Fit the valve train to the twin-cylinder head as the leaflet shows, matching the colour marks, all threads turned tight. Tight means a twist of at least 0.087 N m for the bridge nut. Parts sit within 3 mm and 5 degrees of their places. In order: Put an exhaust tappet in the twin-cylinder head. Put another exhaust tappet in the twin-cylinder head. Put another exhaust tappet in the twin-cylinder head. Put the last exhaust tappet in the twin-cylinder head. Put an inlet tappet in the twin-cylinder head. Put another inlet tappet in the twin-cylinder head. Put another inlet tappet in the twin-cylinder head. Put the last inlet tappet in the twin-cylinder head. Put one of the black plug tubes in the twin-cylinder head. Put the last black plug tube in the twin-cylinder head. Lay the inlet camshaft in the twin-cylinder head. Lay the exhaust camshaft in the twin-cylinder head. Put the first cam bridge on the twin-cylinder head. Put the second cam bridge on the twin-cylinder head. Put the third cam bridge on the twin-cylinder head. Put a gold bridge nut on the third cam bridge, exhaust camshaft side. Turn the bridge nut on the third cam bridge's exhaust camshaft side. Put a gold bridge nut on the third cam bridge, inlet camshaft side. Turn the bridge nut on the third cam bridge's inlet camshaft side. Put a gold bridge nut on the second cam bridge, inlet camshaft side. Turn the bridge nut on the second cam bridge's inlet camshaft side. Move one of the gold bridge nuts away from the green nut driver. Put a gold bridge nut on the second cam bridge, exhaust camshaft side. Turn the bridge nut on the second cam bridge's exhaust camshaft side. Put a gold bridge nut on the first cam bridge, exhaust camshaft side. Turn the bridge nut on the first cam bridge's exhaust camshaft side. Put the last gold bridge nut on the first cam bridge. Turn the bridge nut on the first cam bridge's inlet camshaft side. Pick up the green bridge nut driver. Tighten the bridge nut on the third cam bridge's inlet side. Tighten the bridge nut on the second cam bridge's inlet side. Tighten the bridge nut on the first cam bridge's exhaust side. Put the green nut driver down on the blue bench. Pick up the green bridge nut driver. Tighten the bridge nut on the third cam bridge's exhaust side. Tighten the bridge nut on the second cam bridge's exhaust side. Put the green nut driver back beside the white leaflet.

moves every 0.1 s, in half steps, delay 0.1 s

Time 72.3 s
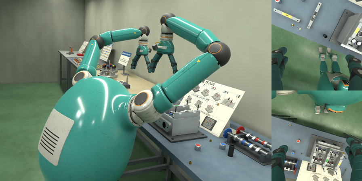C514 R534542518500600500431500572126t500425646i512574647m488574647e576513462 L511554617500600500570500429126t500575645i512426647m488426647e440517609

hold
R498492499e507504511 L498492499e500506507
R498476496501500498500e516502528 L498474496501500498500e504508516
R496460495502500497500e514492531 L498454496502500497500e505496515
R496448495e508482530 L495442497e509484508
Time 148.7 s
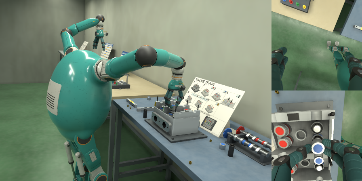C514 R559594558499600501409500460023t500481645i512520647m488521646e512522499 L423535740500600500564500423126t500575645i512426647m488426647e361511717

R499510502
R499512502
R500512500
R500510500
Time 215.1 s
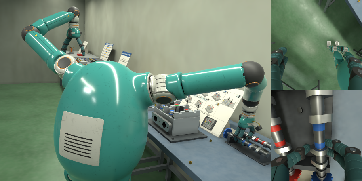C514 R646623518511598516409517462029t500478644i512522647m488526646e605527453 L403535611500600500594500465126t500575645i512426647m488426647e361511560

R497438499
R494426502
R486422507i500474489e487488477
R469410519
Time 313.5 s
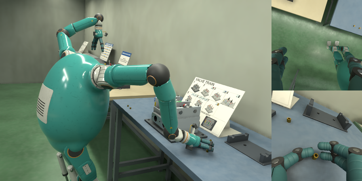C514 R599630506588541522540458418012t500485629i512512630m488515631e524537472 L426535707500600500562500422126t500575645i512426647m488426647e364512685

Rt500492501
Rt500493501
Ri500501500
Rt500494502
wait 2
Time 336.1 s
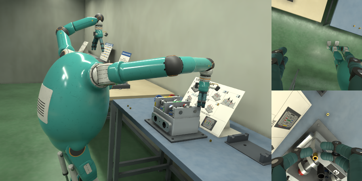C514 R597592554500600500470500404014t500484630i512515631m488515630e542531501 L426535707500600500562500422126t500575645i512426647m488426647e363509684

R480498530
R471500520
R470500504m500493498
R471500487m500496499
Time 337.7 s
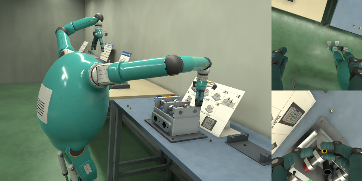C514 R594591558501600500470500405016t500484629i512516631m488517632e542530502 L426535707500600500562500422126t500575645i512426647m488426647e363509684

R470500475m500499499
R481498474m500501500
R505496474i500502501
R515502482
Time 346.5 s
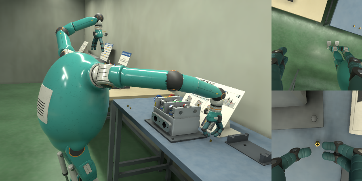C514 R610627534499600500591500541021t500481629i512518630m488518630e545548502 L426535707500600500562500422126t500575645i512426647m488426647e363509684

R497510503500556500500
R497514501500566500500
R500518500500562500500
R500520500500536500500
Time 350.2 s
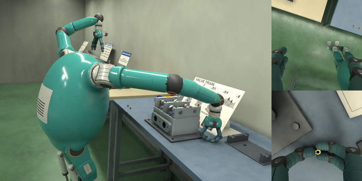C514 R609635535500600500599500490000t500489629i512506630m488506630e546552503 L426535708500600500562500422126t500575645i512426647m488426647e363509684

Ri500498499m500498499
hold
hold
R500494500
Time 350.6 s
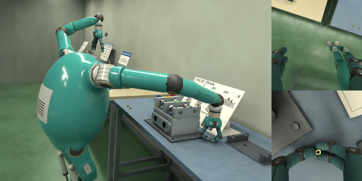C514 R609635535500600500599500490000t500490628i512506630m488506630e546552503 L426535707500600500562500422126t500575645i512426647m488426647e363509684

R500486500
R500476500
R500468500500498500500
R500460500500488500500
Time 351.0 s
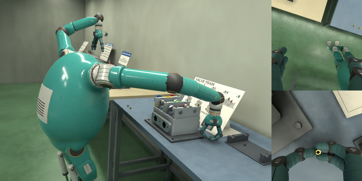C514 R609631535500600500599500490000t500490628i512506630m488506630e545550502 L426535707500600500562500422126t500575645i512426647m488426647e363509684

R498454499500474500500
R497444501500458500500
R497438501500446500500
R496436500500436500500
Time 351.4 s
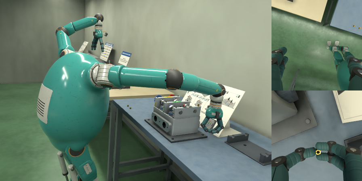C514 R609620535500600500599500514000t500490628i512506630m488506630e544546500 L426535707500600500562500422126t500575645i512426647m488426647e363509684

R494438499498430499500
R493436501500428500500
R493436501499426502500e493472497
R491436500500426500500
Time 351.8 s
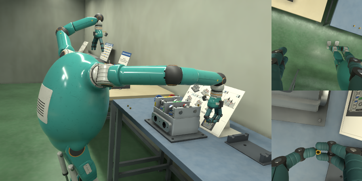C514 R608606535500600500578500563000t500490628i512506630m488506630e543541497 L426535707500600500562500422126t500575645i512426647m488426647e363509684

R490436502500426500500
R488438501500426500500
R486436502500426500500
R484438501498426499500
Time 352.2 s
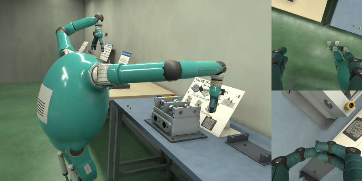C514 R605591535500600501532499595000t500491628i512505629m488505629e541536496 L426535707500600500562500422126t500575645i512426647m488426647e363509684

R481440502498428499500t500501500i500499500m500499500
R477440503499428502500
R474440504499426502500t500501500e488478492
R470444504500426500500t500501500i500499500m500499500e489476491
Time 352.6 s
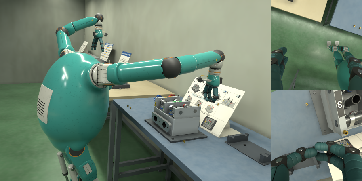C514 R601578536500600500476500597000t500492628i512504629m488504629e539532494 L426535707500600500562500422126t500575645i512426647m488426647e363509684

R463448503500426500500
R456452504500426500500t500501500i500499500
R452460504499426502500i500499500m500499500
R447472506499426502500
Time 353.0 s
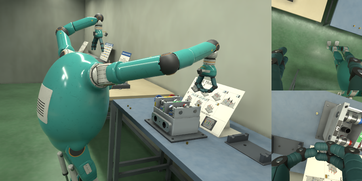C514 R592566537501600500428500569000t500493628i512504629m488504629e536528491 L426535707500600500562500422126t500575645i512426647m488426647e363509684

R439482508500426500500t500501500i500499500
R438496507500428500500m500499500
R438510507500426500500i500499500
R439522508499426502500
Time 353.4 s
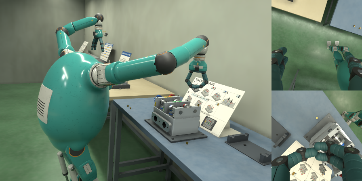C514 R579564538501600500402501520000t500493628i512504630m488504630e531527484 L426535707500600500562500422126t500575645i512426647m488426647e363509684

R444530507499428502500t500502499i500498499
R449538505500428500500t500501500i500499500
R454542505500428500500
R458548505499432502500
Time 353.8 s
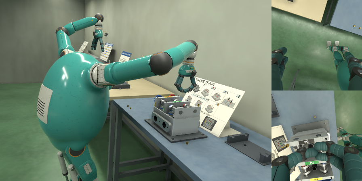C514 R567571539501600500406501465000t500493628i512503630m488503630e526527478 L426535708500600500562500422126t500575645i512426647m488426647e363509684

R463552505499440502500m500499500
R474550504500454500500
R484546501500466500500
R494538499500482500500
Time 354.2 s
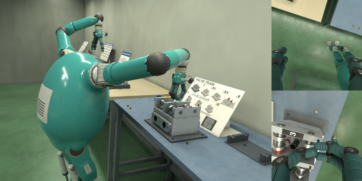C514 R560582540501600500429500430000t500493629i512503630m488503630e523527475 L426535707500600500562500422126t500575645i512426647m488426647e363509684

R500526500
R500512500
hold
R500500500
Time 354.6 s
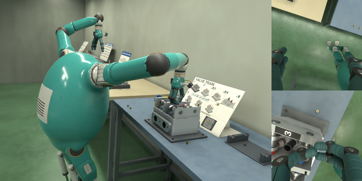C514 R559587540501600500432500427000t500493629i512503630m488503630e523527474 L426535707500600500562500422126t500575645i512426647m488426647e363509684

hold
R501498498 Le494478489
R508488493500504500500t500498500i500503500m500503500
R516480485502510501500t500492501i500510500m500510500
R526518472499514502500t500488502i500513500m500513500
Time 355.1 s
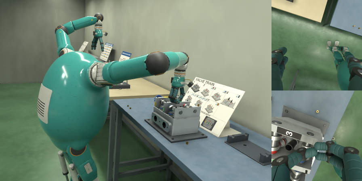C514 R560584540502600500431501428000t500493629i512504630m488504630e522526473 L426534707501600500562500421126t500575645i512426647m488426647e362506682

R540542461500518500500t500490501i500512501m500512501
R539562458500520500500t500494500
R535570461500522500500
R531576466500524500500
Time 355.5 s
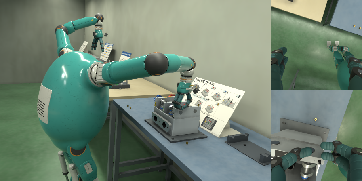C514 R567593532500600500422500437018t500482630i512516631m488516631e521527472 L426535708500600500562500422126t500575645i512426647m488426647e362507683

R529578469501524498500i500501500m500501500
R528580473501522498500
R523580478500518500500
R517574481500514500500
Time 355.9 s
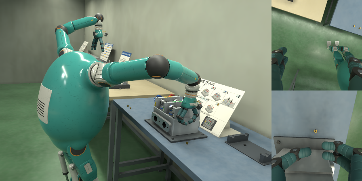C514 R574610525500600500412500452020t500481630i512518631m488518631e523530473 L426535708500600500562500422126t500575645i512426647m488426647e362507683

R510566487501512498500
R504550495
R502534501
R500516500
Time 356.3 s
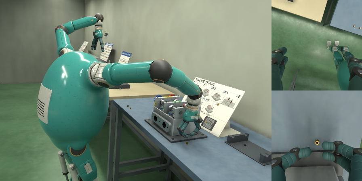C514 R576625522500600501409500459021t500481630i512518631m488518631e527534475 L426535707500600500562500422126t500575645i512426647m488426647e362507683

hold
hold
R500500500
R500502500500502500500
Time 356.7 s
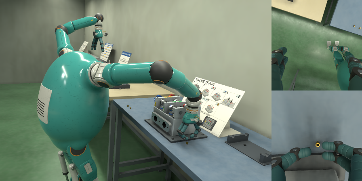C514 R576627522500600501409500459021t500481630i512518631m488518631e527535475 L426535707500600500562500422126t500575645i512426647m488426647e362507683

R500508500497512501500
R501516503497522501500
R501522503500518500500
R501524498
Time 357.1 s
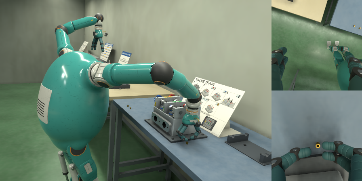C514 R576629523499600500405499469021t500481630i512518631m488518631e528536476 L426535708500600500562500422126t500575645i512426647m488426647e362507683

R501520498
R500514500
R500508500
hold
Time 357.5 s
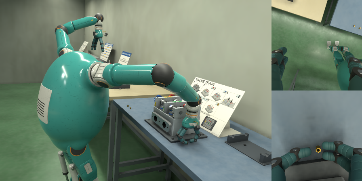C514 R576633523500600500404500470021t500481630i512518631m488518631e529538477 L426535707500600500562500422126t500575645i512426647m488426647e362507683

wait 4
R499498502
hold
hold
hold
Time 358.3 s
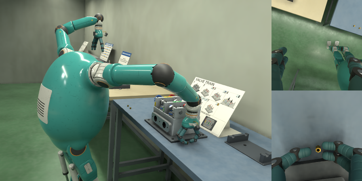C514 R576633523500600500405500470021t500481630i512518631m488518631e529538477 L426535707500600500562500422126t500575645i512426647m488426647e362507683

R500502500
R500504500
R500508500
R500508500
R500508500
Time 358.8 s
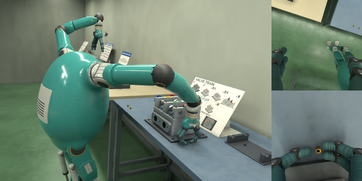C514 R576635523500600500405500470021t500481630i512518631m488518631e529538477 L426535707500600500562500422126t500575645i512426647m488426647e362507683

R500508500
R500500500
hold
hold
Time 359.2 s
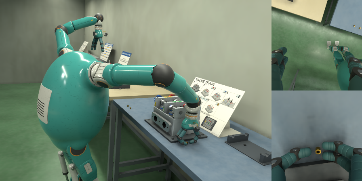C514 R576635523500600500405500470020t500481629i512518631m488518631e530538477 L426535708500600500562500422126t500575645i512426647m488426647e362507683

hold
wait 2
Rt500504500i500496500m500496500
Rt500505500i500495500m500495500
R500502500t500505500i500495500m500495500
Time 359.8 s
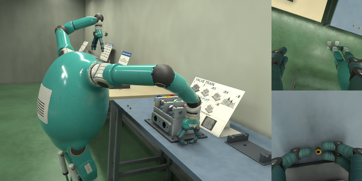C514 R576635523500600500405500470017t500482630i512517631m488517631e530538477 L426535707500600500562500422126t500575645i512426647m488426647e362507683

Rt500504500i500495500m500495500
Rt500503500i500495500m500495500
Rt500503500i500495500m500495500
Rt500503500i500495500m500495500
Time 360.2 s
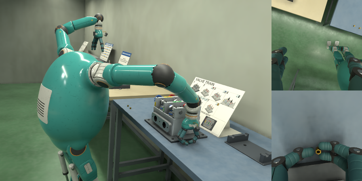C514 R576635523500600500405500470007t500487629i512511631m488511630e530538477 L426535708500600500562500422126t500575645i512426647m488426647e362507683

Rt500504500i500495500m500495500
R500502500t500504500i500495500m500495500
Rt500499500i500500499m500500499
Rt500500499i500500499m500500499
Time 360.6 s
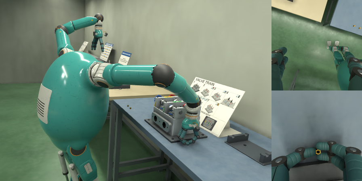C514 R576635523500600500405500470000t500490630i512506631m488506631e530538477 L426535708500600500562500422126t500575645i512426647m488426647e362507683

hold
Rt500502499i500498500m500498500
hold
hold
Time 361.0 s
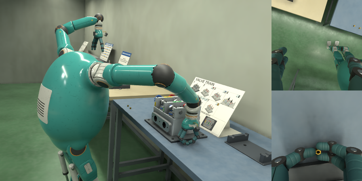C514 R576635523500600500405500470000t500490629i512507630m488507630e530538477 L426535708500600500562500422126t500575645i512426647m488426647e362507683

R500490500
R502478501500498500500
R502462501500494500500
R497450501500490500500
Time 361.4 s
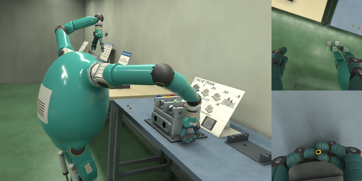C514 R576632523500600500405500469000t500490629i512506631m488506631e529538477 L426535707500600500562500422126t500575645i512426647m488426647e362507683

R496438505500484500500
R492426507500478500500
R488414512499472502500
R484404517499470502500
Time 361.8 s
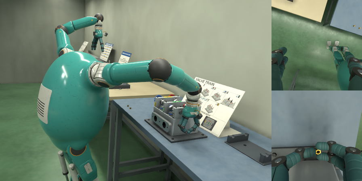C514 R575617524500600500410500456000t500490629i512506631m488506631e525533474 L426535707500600500562500422126t500575645i512426647m488426647e362507683

R476402524500470500500
R471406531500470500500
R465412539499472502500
R458420545499474502500
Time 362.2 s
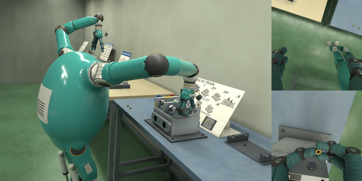C514 R570595530500600500423500437000t500490629i512506631m488506631e522528472 L426535707500600500562500422126t500575645i512426647m488426647e362507683

R454438547499480502500
R458460545500486500500
R473494530
R490520513
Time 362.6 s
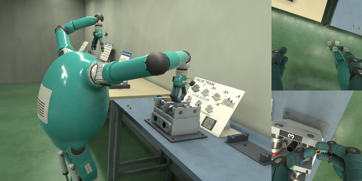C514 R560583539501600499432500427000t500490629i512506631m488506631e523526474 L426535708500600500562500422126t500575645i512426647m488426647e362507683

R498520504
hold
hold
hold
R500502500
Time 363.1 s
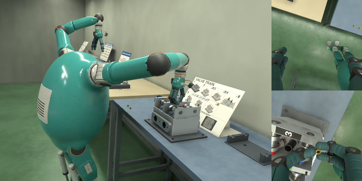C514 R560587540500600500432500427000t500490629i512506631m488506631e523527474 L426535707500600500562500422126t500575645i512426647m488426647e362507683

R501508498
R500510496
R499510497
R500512500502500501500
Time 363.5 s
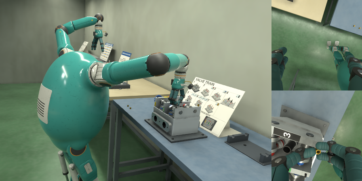C514 R560588540500600500432500427000t500490629i512506631m488506631e523527474 L426535707500600500562500422126t500575645i512426647m488426647e362507683

R500510500
R501508498
R500506500
R500506500
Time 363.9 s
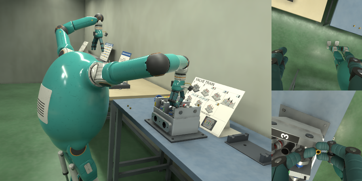C514 R560590540500600500432500427000t500490629i512506631m488506631e523527474 L426535707500600500562500422126t500575645i512426647m488426647e362507683

R500506500
R500506500
R500506500
R500506500
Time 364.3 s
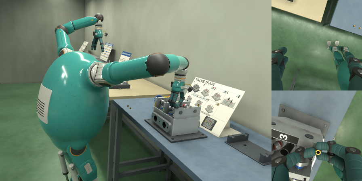C514 R560591540500600500432500427000t500490629i512506631m488506630e523527474 L426535708500600500562500422126t500575645i512426647m488426647e362507683

R500500500
hold
R500498500
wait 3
R501500498500544500500t500502499i500498499m500498499
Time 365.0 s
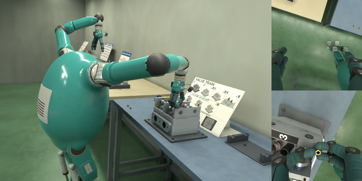C514 R560591540500600500432500427000t500490629i512506631m488506631e523527474 L426535707500600500562500422126t500575645i512426647m488426647e362507683

R501500498500588500500t500504498i500497498m500497498
R502500496500604500500t500505498i500497498m500496498
R502500496500604500500i500497498
R502500496500604500500
